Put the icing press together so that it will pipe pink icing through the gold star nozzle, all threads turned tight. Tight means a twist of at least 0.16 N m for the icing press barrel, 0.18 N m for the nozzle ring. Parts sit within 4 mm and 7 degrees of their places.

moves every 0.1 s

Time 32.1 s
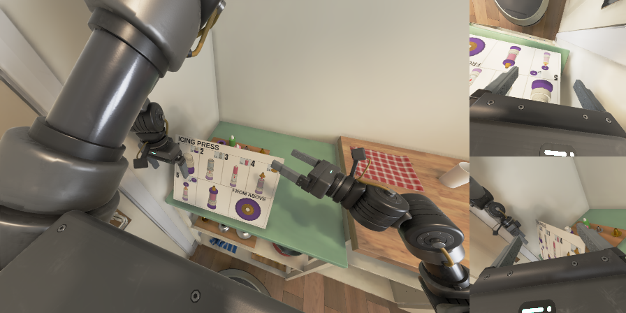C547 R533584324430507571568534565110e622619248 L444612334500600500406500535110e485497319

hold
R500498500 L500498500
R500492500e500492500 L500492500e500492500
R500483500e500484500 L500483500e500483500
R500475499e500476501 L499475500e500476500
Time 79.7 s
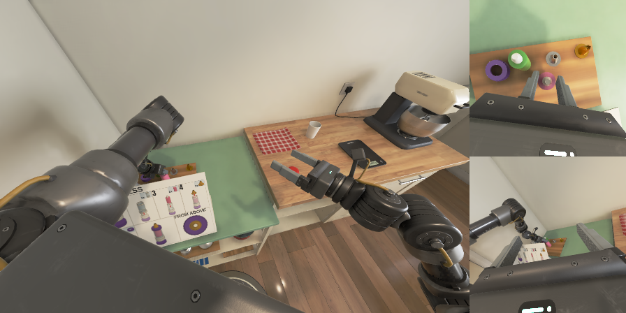C547 R533584325430507571568534565110e621619247 L404672378508588547599500483035e445570352

hold
L500500499500500500476
hold
hold
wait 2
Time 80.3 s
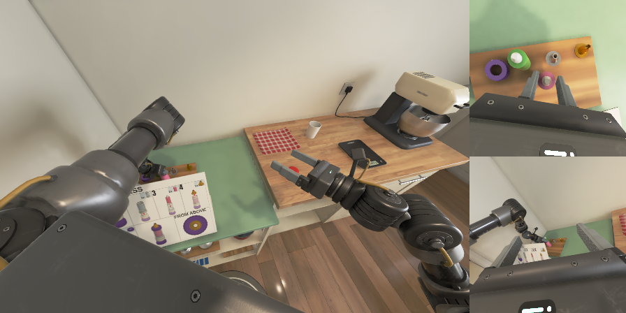C547 R533584325430507571568534565110e621619247 L404672378508588547599500483035e445570352

hold
hold
hold
hold
hold
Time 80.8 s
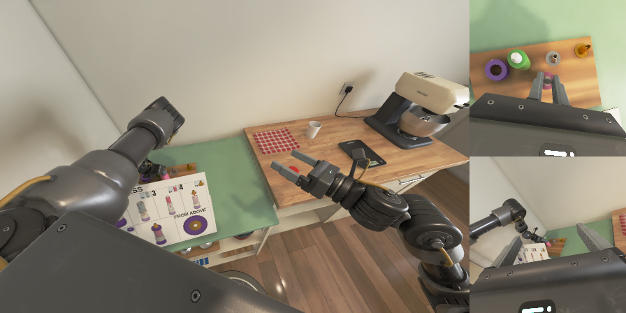C547 R533584325430507571568534565110e621619247 L404672378508588547599500483018e445570352

L499489500499495500500
L498476500498490500500
L498460500498485500500
L497450498497481500500
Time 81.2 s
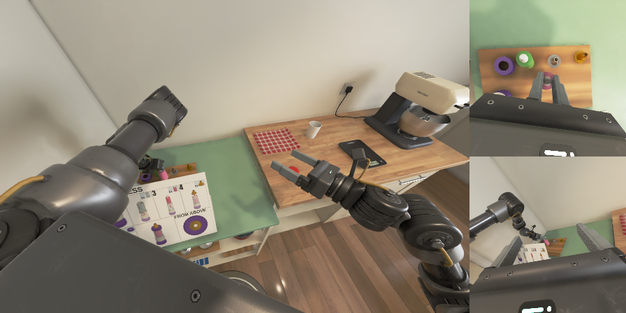C547 R533584324430507571568534565110e622619247 L403661378502589546600500497018e449563352

L493445495498478500500
L487444492498477500500
L478450486499477500500e506456496
L470455481499476500500e497461496
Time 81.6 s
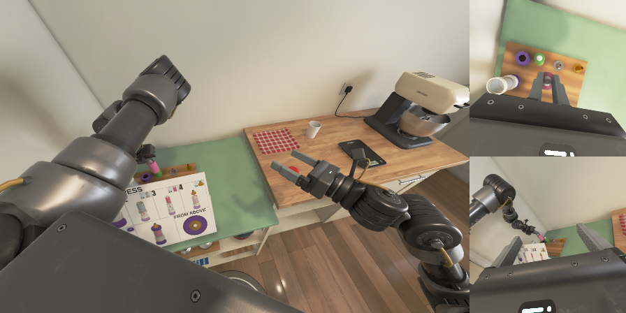C547 R533584325430507571568534565110e621619247 L397641374488590543596500527018e455544351

L461467475500476500500e488473498
L455477471501477501500e481485500
L453488469501478502500e476495502
L456495471501480502500
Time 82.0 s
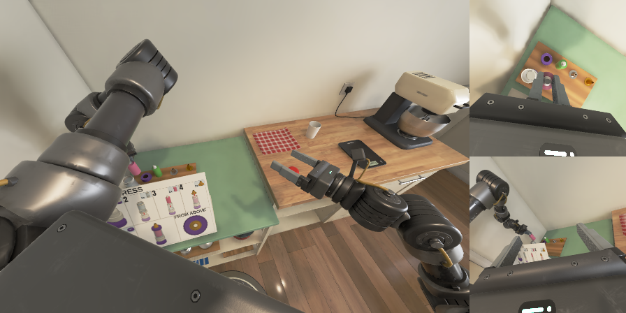C547 R533584324430507571568534565110e621620247 L380633364475589538583500555018e449537351

L466501477501483501500
L477506484502488501500
L488507491501492501500
L495506496501496501500
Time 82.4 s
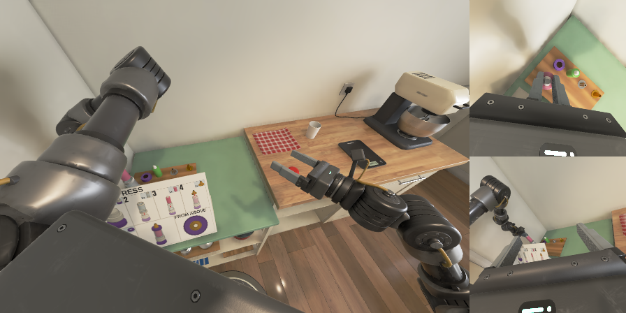C547 R533584324430507571568534565110e621620247 L372636358468588535574500567018e443540352

L500503499
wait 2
L500500500
hold
L500503500
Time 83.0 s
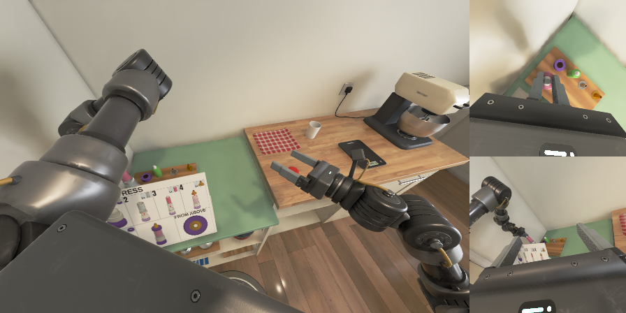C547 R533584325430507571568534565110e621620247 L372636358468588535574500568018e444542352

L500509499
L500516499
L500521499
L500524500500499500500
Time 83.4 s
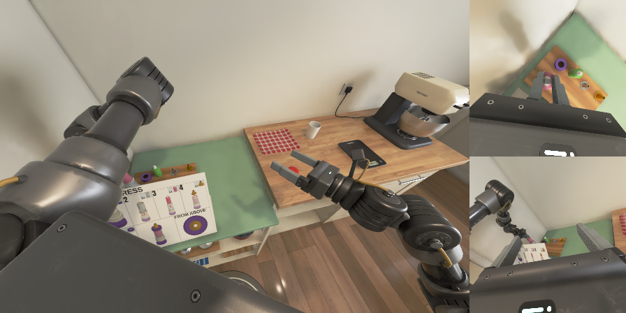C547 R533584325430507571568534565110e621620247 L372642358468588535574500568018e443547353

L501527500
L501526500
L501524499
L500519499
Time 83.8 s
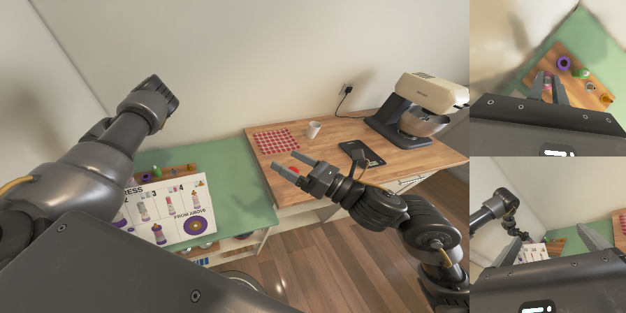C547 R533584324430507571568534565110e621620247 L372652358467588535573500568018e444557353

L500513499
L500507500500500500514
hold
hold
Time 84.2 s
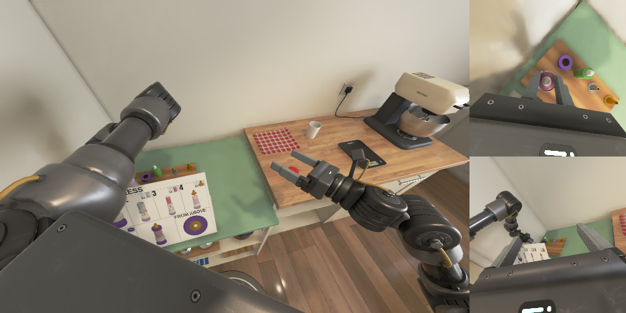C547 R533584324430507571568534565110e621620247 L372656358468588535573500568032e445560353

hold
hold
hold
L501489500500504500500e493486501
L503479502500509499503
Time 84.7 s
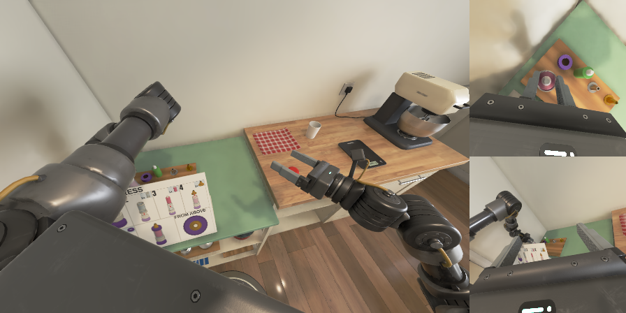C547 R533584324430507571568534565110e621620247 L372654358468588535574500567032e444559353

L513472510499514499500
L524476517499517498500
L536492526500520498500
L541511530501520499503
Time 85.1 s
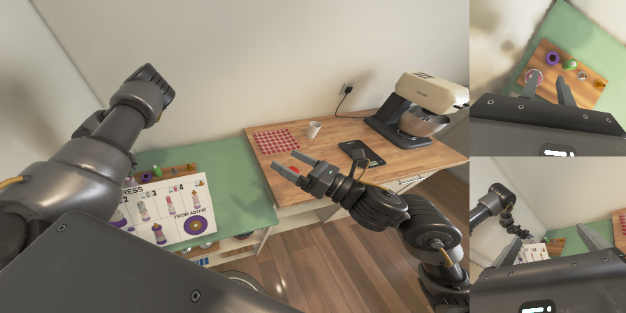C547 R533584325430507571568533565110e621620247 L380646364478589540587499550035e444549353

L544524532501521499500
L543527532501520499500
L542527531502520499500
L542526531503520500504
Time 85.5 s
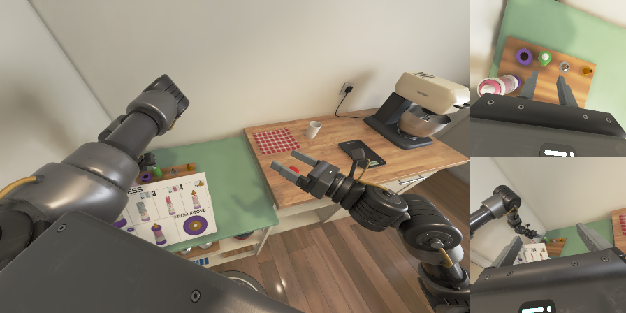C547 R533584324430507571568534565110e621619247 L397656376491588546597497524038e453556352

L542525530504520500500e516518498
L544525530504520500500
L543525531505519500500
L542525530505519501503e519527493
